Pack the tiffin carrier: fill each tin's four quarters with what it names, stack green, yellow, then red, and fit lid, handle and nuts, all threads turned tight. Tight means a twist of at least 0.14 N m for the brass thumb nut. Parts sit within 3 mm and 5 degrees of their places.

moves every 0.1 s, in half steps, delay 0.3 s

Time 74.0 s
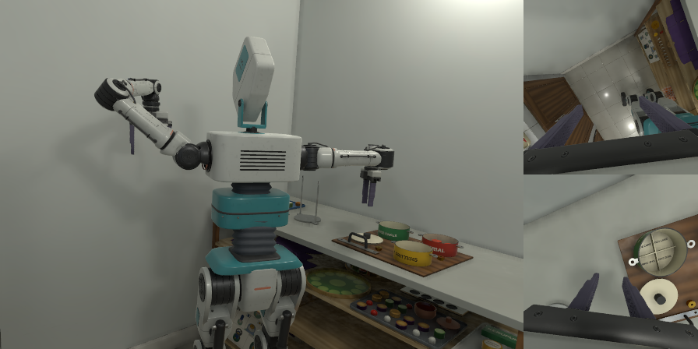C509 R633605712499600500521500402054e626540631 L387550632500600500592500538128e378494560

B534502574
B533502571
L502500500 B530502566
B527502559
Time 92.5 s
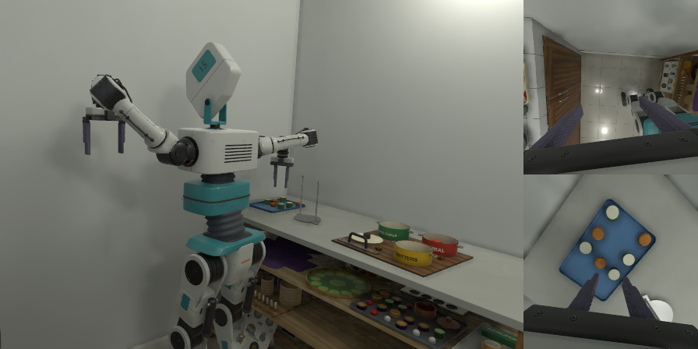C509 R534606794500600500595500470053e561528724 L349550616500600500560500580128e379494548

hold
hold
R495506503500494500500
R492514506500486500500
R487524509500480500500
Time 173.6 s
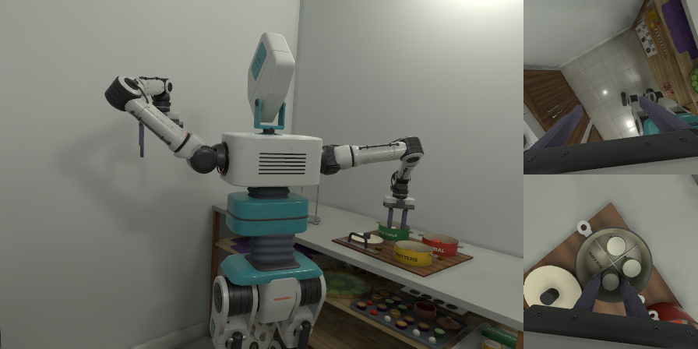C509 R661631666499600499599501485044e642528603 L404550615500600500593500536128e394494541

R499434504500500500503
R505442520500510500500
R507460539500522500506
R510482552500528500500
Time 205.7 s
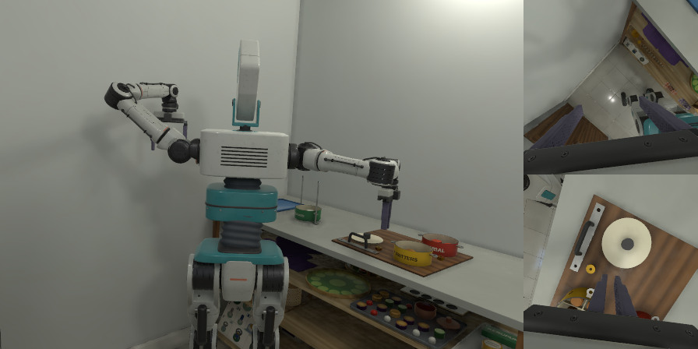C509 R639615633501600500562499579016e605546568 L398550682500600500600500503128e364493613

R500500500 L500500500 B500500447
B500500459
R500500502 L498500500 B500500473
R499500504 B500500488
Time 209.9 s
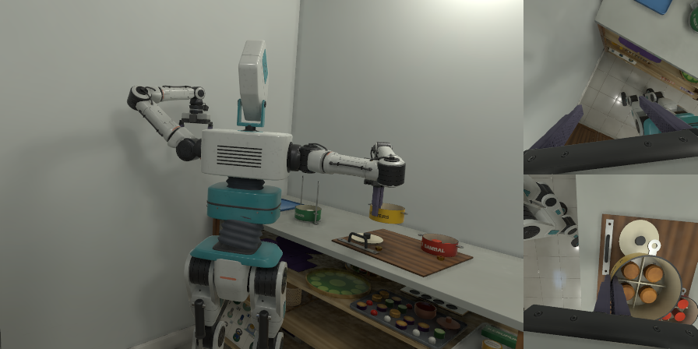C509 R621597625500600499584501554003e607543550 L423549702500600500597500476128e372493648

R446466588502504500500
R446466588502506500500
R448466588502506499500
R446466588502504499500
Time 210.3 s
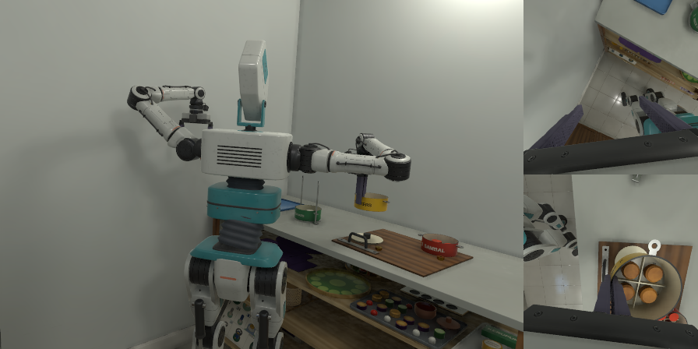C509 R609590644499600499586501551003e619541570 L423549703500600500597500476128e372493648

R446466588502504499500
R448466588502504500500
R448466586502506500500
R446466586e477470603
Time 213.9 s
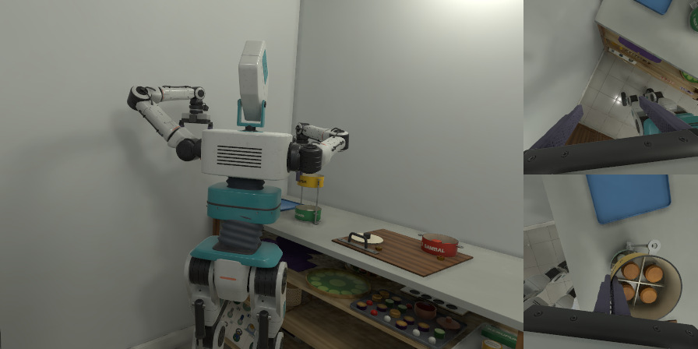C509 R554584732499600500594501535003e587526665 L423549703500600500597500476128e372493648

R500510500
R500506500
hold
hold
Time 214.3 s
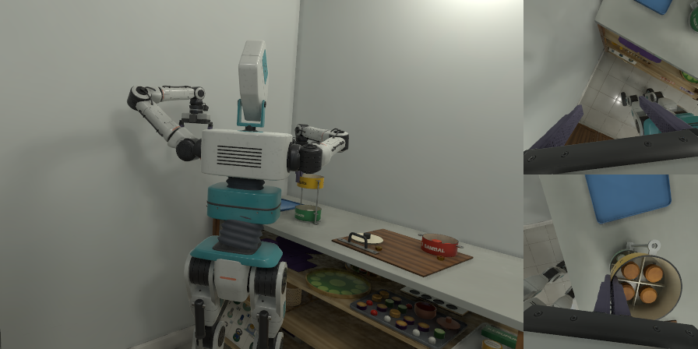C509 R554586732500600500594500535003e587527665 L423549703500600500597500476128e372493648

R500508498
R500518498
R500522500
R500518500
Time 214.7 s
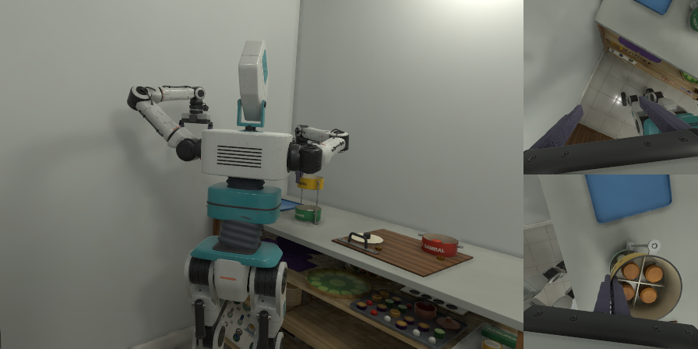C509 R554587732500600500594500535003e587527665 L423549703500600500597500476128e373493648

R500510500
hold
hold
hold
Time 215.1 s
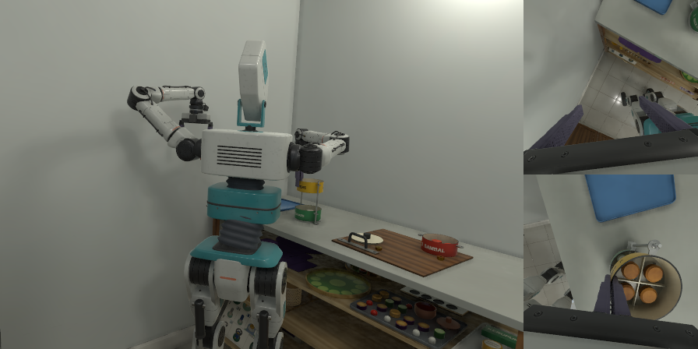C509 R554592732500600500594500535003e588530665 L423550703500600500597500476128e373493648

R500516500
R500538500
R502558500
R500564500
R500566500
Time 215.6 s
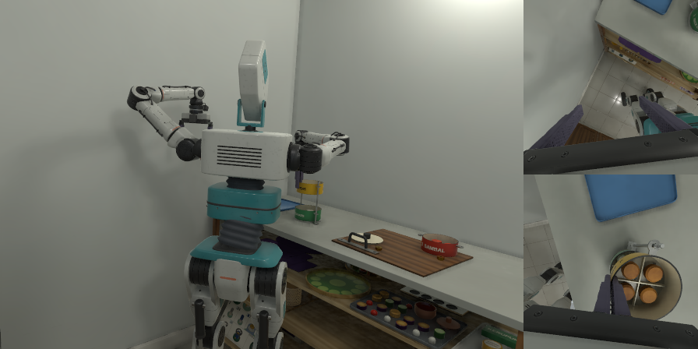C509 R554595732501600500594500535003e588530665 L423549702500600500597500476128e373493648

R500560500
R502544500
R500526500
R500512500
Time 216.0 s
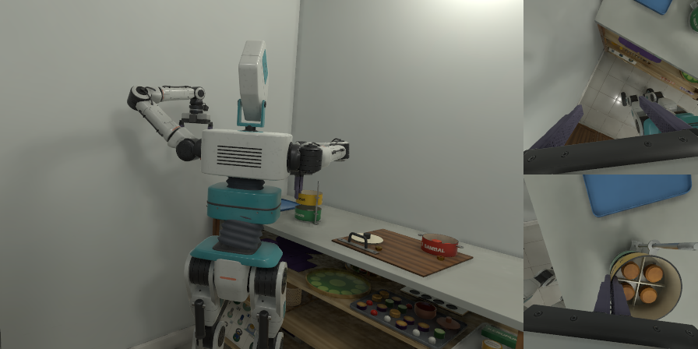C509 R554610732500600499594500535003e589537665 L423549703500600500597500476128e372493648

hold
hold
hold
R500498500
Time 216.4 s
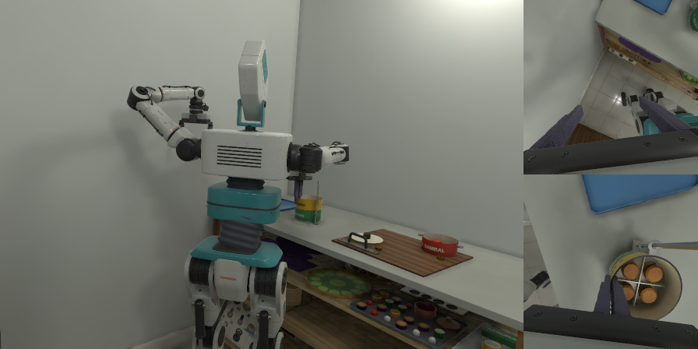C509 R554615732501600500594500535003e589541666 L423549702500600500597500476128e372493648

hold
hold
hold
R500500500500500500513
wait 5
R500496500
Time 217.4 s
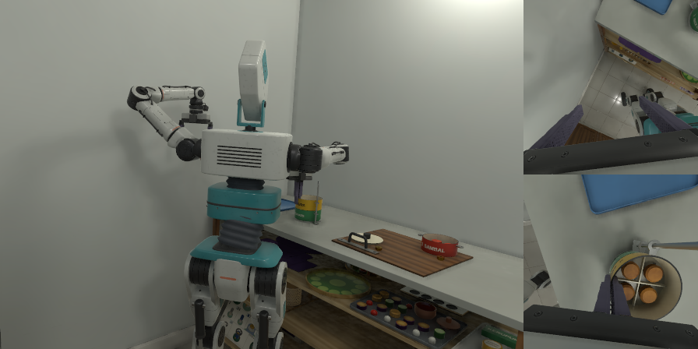C509 R554615732500600500594500535003e589541666 L423549702500600500597500476128e372493648

R500484500
R500466500
R500448500
R500430498
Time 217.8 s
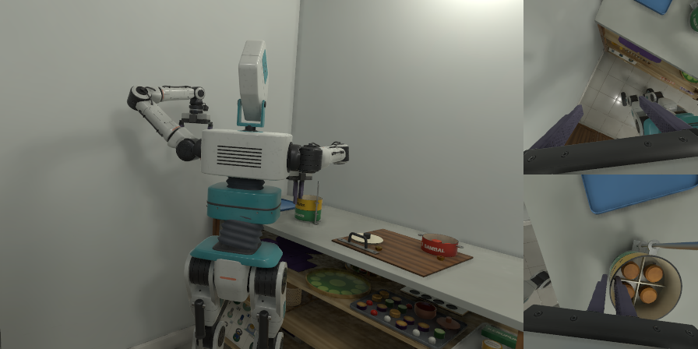C509 R554615732500600500594500535016e589541666 L423549702500600500597500476128e372493648

R505412497
R511402490
R523402481
R537412468500498500500
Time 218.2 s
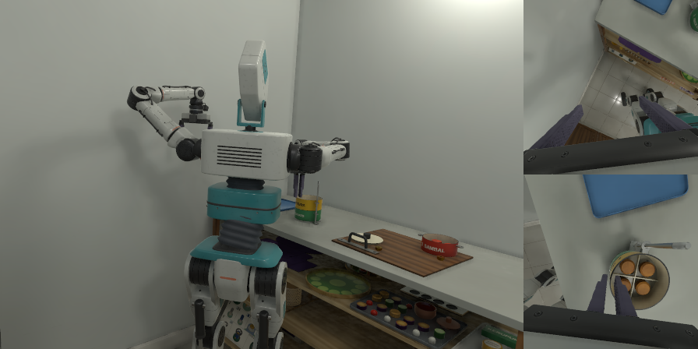C509 R554603732500600500594500535016e589535665 L423549703500600500597500476128e373493648

R552428455500496500500
R565448444498496500500
R573472436498496500500
R576492432498494500500
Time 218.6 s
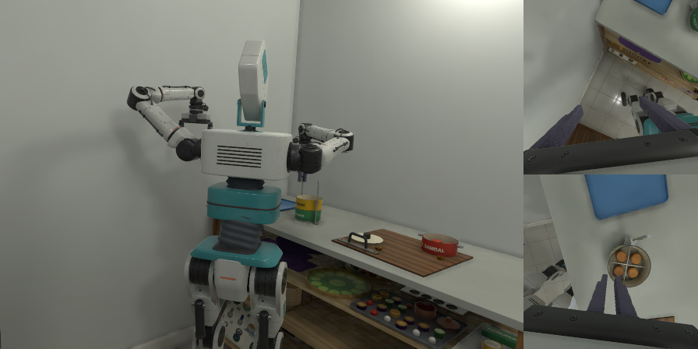C509 R559582727501600501593499536016e593526661 L423550703500600500597500476128e373493648

R578506433
R578514433498496500500
R578520433498494500500
R578520433498494500500e542512422
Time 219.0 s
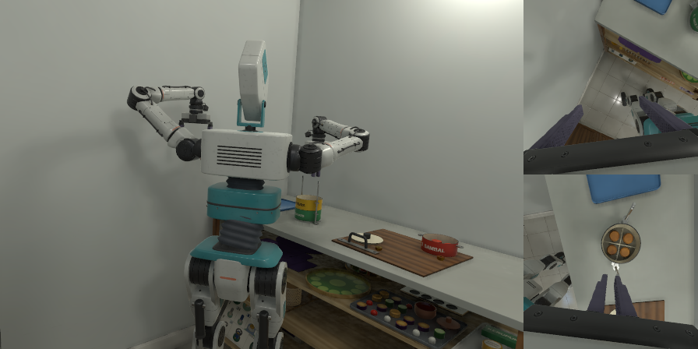C509 R574575714501600501592499539016e606524647 L423550702500600500597500476128e372493648

R578520433500496500500
R578520435500496500500
R578520435498496500500
R576520432498496500500
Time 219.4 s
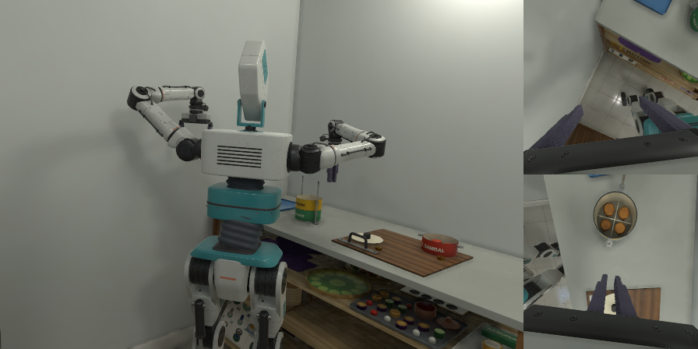C509 R590578701501600500591499542016e618528630 L423550703500600500597500476128e372493648

R576520432498494500500
R578520433498494500500
R578520433500496500500
R578520435500496500500
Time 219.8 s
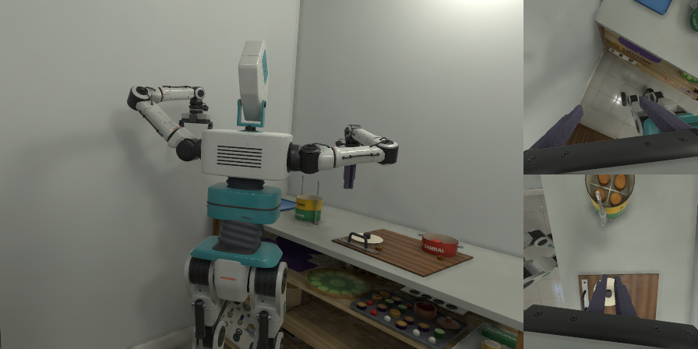C509 R610583684501600501589499546016e624533611 L423549703500600500597500476128e372493648

R578518435498496500500
R578518433499496498500
R578520433500494498500
R578520433500494500500
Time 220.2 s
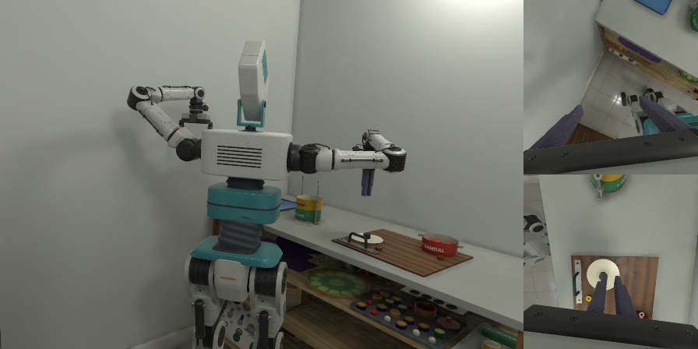C509 R627588669500600501587500549016e625538595 L423549702500600500597500476128e372493648

R578520435498496500500
R578520435499496498500
R578520433499494498500
R578518433
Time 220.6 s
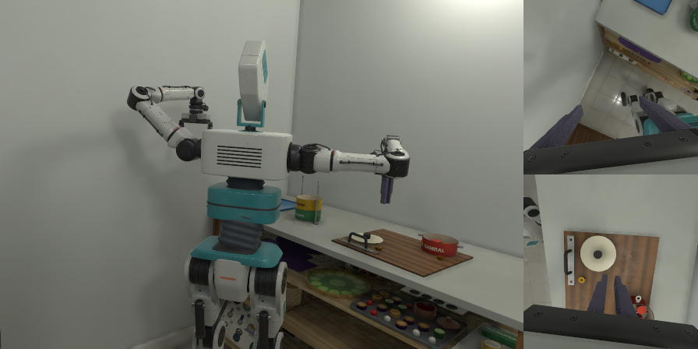C509 R645592654500600501585500553016e623541583 L423549702500600500597500476128e372493648

R578520433500496500500e495510486 Le500500502
R578524435500494498500
R575532438500494498500
R565546444
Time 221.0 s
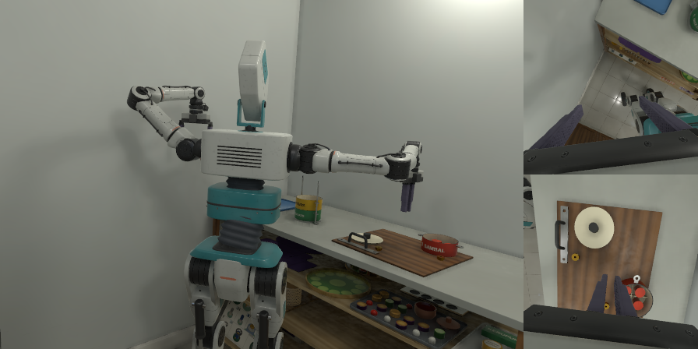C509 R662596639500600500583500555016e622542577 L423549702500600500597500476128e372493648

R549564460499498498500
R531570475499498498500
R515556489
R505534497
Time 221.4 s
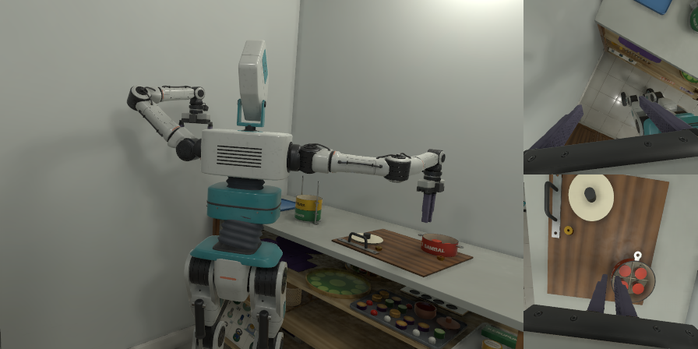C509 R677602626500600500581500558016e621543576 L423549702500600500597500476128e372493648

R500514502
R500504502
hold
hold
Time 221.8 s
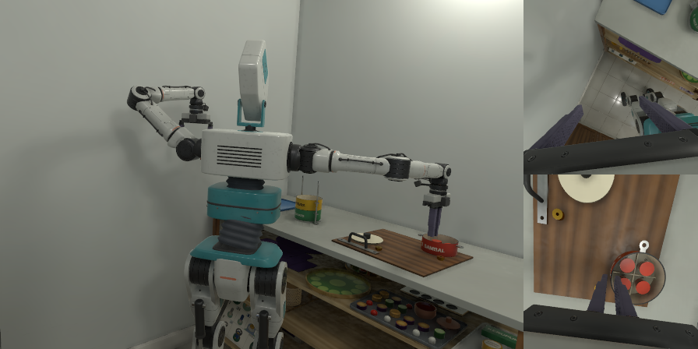C509 R682616622500600500581500559016e622543577 L423549702500600500597500476128e372493648

R500516500500498502500
R501532502
R501540502
R500542500
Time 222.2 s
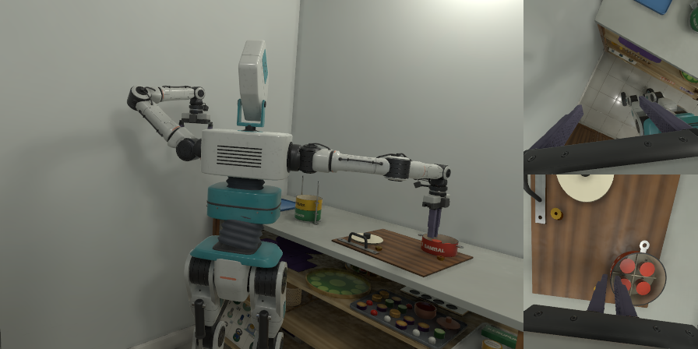C509 R682617622501600500581500559016e622543577 L423549702500600500597500476128e372493648

R500540500
R500532500
R500518500
hold
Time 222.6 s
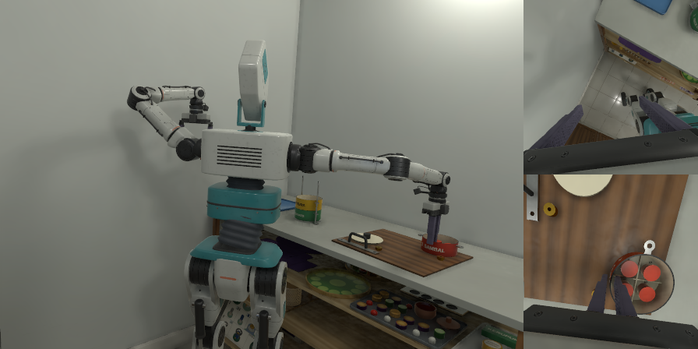C509 R683625622500600499580501560016e622543580 L423549703500600500597500476128e372493648

hold
R500500500500500500484
R500500500
hold
